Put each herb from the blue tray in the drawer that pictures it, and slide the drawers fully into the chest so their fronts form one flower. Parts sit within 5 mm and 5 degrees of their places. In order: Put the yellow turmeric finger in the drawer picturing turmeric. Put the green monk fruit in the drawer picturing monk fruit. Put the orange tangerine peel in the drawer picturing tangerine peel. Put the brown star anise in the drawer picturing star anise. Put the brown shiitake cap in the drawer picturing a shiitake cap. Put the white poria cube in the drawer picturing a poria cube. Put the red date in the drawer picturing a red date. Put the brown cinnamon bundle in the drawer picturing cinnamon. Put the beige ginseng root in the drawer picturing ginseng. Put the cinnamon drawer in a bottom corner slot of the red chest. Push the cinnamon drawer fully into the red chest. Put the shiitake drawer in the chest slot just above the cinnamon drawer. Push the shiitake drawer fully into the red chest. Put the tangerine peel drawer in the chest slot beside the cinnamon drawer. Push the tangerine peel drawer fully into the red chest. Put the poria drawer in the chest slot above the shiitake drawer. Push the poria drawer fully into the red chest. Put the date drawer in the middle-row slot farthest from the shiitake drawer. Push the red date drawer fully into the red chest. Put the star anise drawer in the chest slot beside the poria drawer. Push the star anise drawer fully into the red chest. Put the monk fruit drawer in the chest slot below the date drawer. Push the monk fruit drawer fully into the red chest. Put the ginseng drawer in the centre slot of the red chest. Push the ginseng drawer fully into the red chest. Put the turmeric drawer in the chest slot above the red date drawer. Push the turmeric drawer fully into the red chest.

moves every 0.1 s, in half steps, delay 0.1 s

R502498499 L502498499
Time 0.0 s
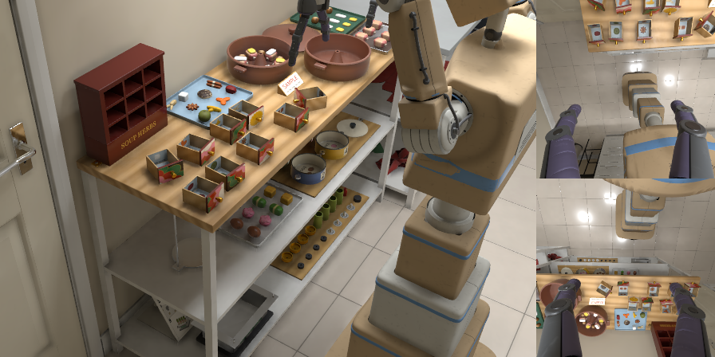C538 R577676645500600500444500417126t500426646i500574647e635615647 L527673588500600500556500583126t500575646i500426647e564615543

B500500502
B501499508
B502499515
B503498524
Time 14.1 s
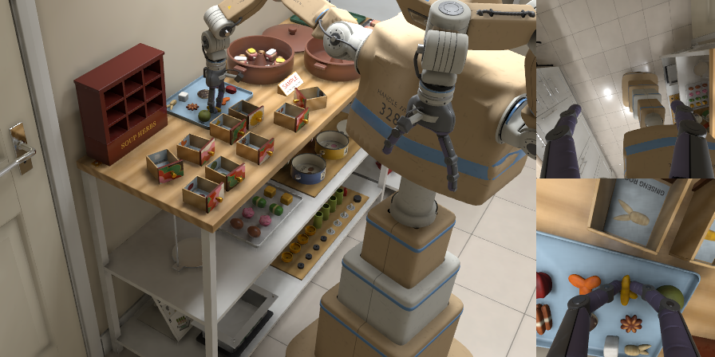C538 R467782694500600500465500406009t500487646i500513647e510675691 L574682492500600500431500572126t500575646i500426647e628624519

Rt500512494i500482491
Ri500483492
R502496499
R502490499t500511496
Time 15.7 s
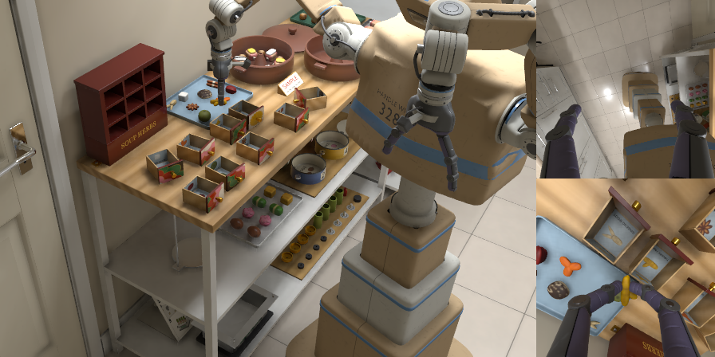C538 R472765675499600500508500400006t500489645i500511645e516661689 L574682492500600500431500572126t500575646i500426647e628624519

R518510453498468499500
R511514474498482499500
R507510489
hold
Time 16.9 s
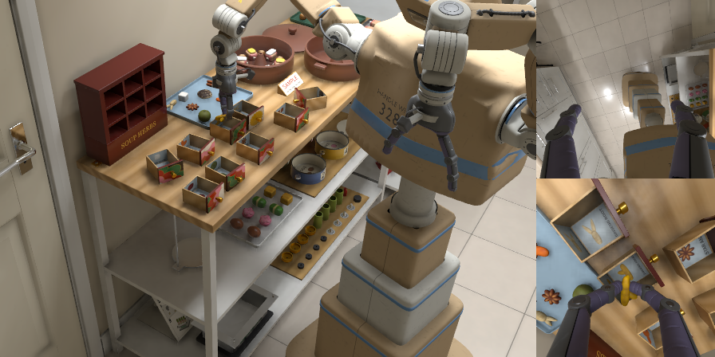C538 R476770664500600500532500405006t500489645i500511645e511664687 L574682492500600500431500572126t500575646i500426647e628624519

R504534501
R504528501
R504514501
R504504499
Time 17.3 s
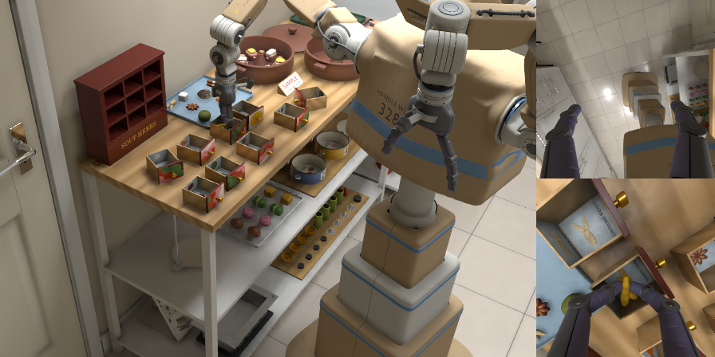C538 R476778664501600500532500405006t500489645i500511645e508669687 L574682492500600500431500572126t500575646i500426647e628624519

hold
hold
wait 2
R502496501
R500496500
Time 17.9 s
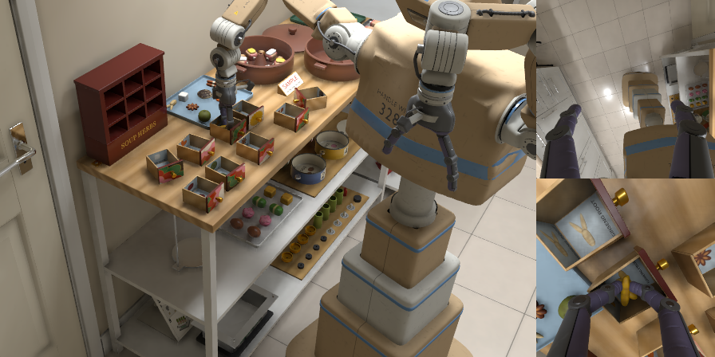C538 R476779664501600500532500405006t500489645i500511645e508670687 L574682492500600500431500572126t500575646i500426647e628624519

hold
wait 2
Rt500506497i500491496
Rt500501500i500499500
Rt500498500i500502500
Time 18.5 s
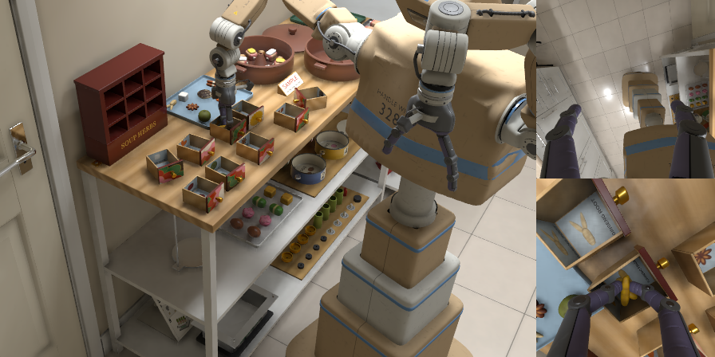C538 R476779664501600500532500405006t500488645i500511645e508670687 L574682492500600500431500572126t500575646i500426647e628624519

Rt500496500i500504500
hold
Rt500497500
Rt500498500i500502500
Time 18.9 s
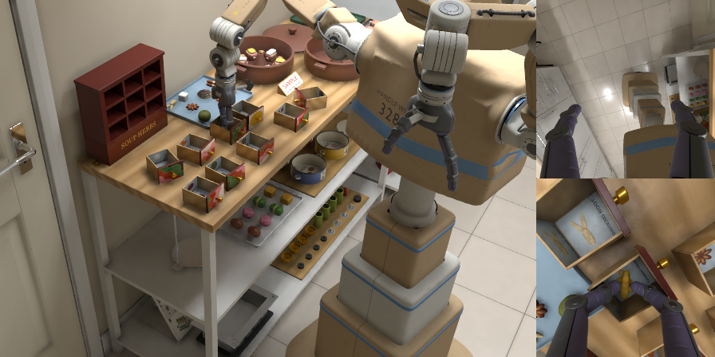C538 R476779664501600500532500405015t500484645i500515646e508670687 L574682492500600500431500572126t500575646i500426647e628624519

Rt500498501i500502501
R504490501
R504474501
R502456501i500501500
R499436502
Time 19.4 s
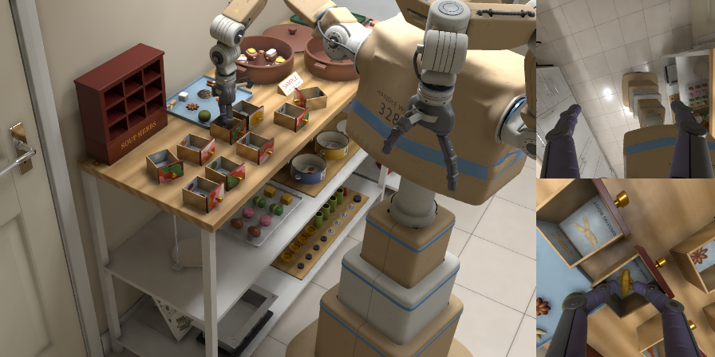C538 R476776664501600500532500405018t500482646i500517647e509669687 L574682492500600500431500572126t500575646i500426647e628624519

R491432510500502500500
R477446523500506500500
R459468539499510502500
R442486557499512502500
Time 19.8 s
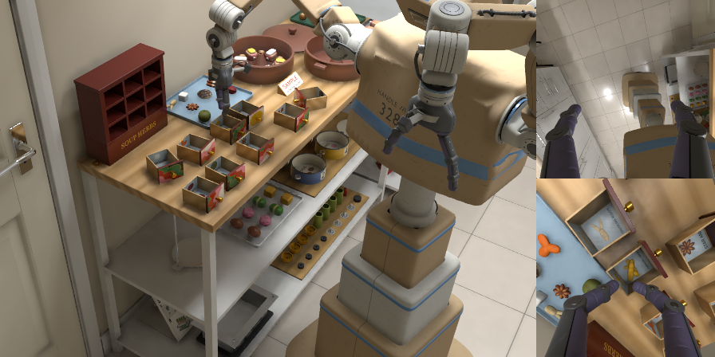C538 R472765667500600500530500404019t500482646i500518646e512662687 L574682492500600500431500572126t500575646i500426647e628624519

R436500564500514500500
R447514554500512500500
R464524536501510502500
R483528518
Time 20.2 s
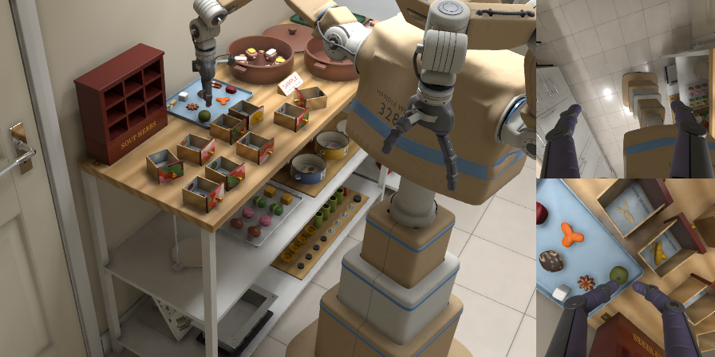C538 R460766679501600499521499402019t500482646i500518646e508666685 L574682492500600500431500572126t500575646i500426647e628624519

R494524507
hold
R504502501
hold
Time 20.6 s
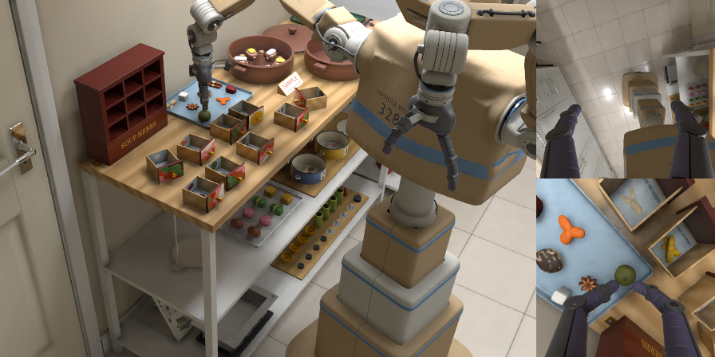C538 R458771681500600500520500402019t500482646i500518646e506670685 L574682492500600500431500572126t500575646i500426647e628624519

hold
R504506499t500489499i500510500
R504516499t500485499i500514500
R504522499t500487500
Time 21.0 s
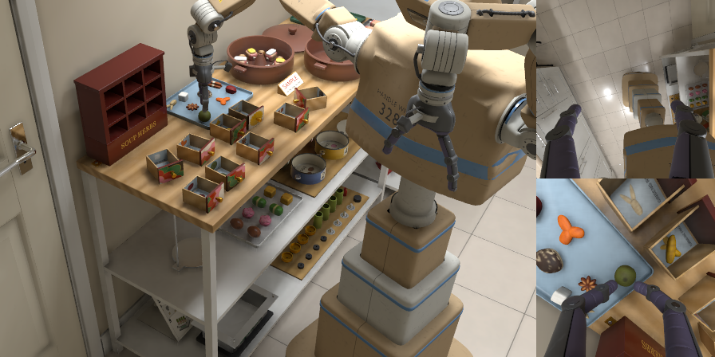C538 R458772681499600500520500402028t500477646i500522646e506671685 L574682492500600500431500572126t500575646i500426647e628624519

R502524499498502499500
R502524501
R504522501500500500500
R504520501
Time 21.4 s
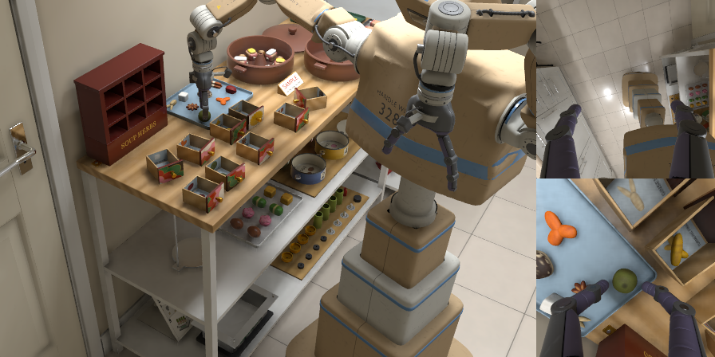C538 R458777680500600499519499402047t500467646i500531646e504675685 L574682492500600500431500572126t500575646i500426647e628624519

R504516499
R504508499
hold
hold
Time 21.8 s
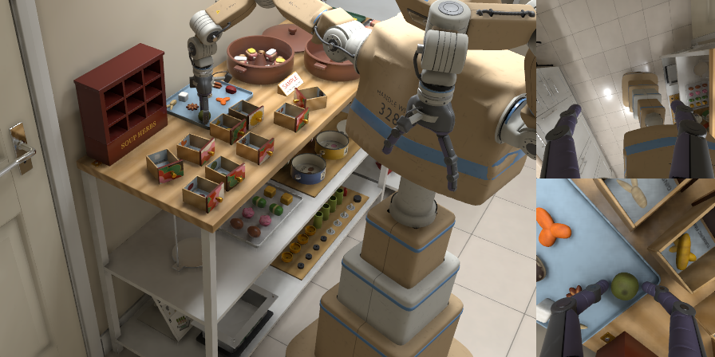C538 R458781681500600500519500402048t500467646i500532646e503677685 L574682492500600500431500572126t500575646i500426647e628624519

hold
Rt500512500i500488500
hold
Rt500512500i500488500
Rt500502499i500496499
Rt500504497i500491496
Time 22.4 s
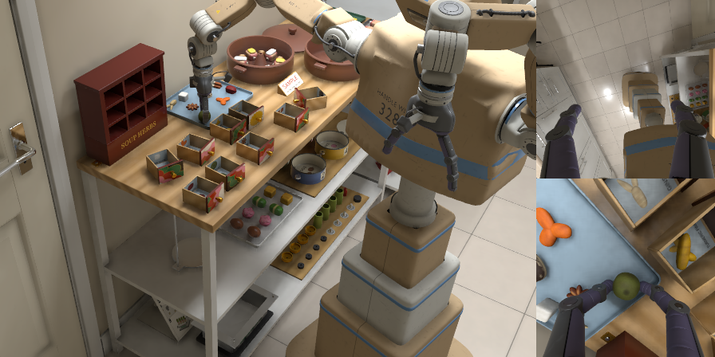C538 R458780681500600500519500402034t500475647i500526648e503677685 L574682492500600500431500572126t500575646i500426647e628624519

Rt500507496i500487495
R504494499t500508497
R504490499t500510498i500488497
R504480501
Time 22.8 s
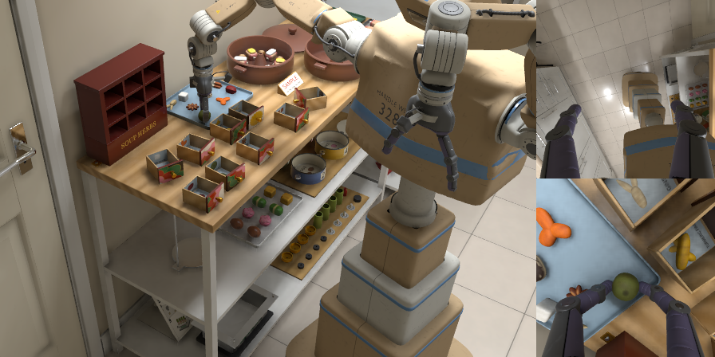C538 R458780680500600500519500402033t500475646i500524646e504677685 L574682492500600500431500572126t500575646i500426647e628624519

R504470501
R504452499
R505432497
R507428487
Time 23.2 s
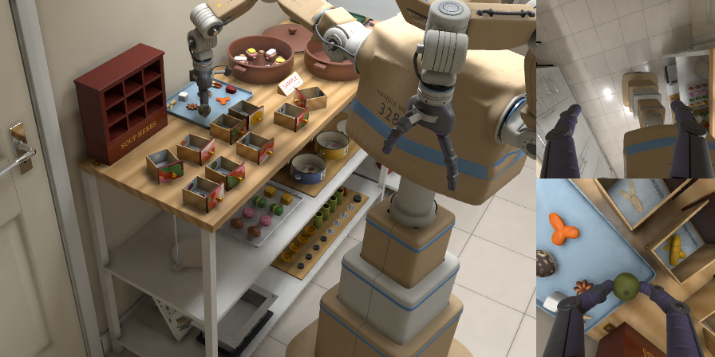C538 R458773680500600500519500402032t500476646i500525646e505673685 L574682492500600500431500572126t500575646i500426647e628624519

R512438470
R516460446
R523480421500502500500
R529492404
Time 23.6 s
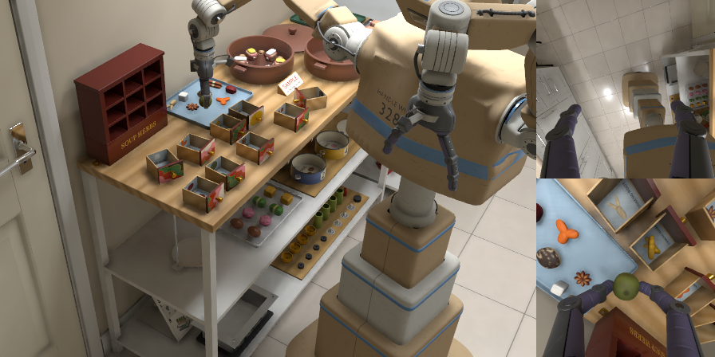C538 R460763672499600500519500402032t500476646i500525646e508666685 L574682492500600500431500572126t500575646i500426647e628624519

R532496395
R533496389499502498500e471516478
R533498391e465516468
R534498387498502499500e462508457
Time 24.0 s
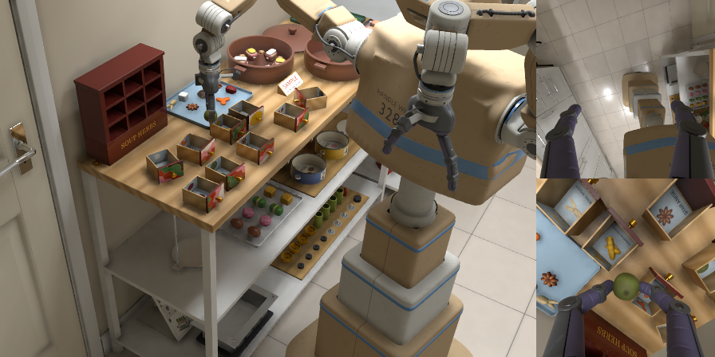C538 R466763651500600501518501402032t500476646i500525646e504667682 L574682492500600500431500572126t500575646i500426647e628624519

R531496388i500486496e462490440
R532494386498502499500
R532496386498502499500
R530498392
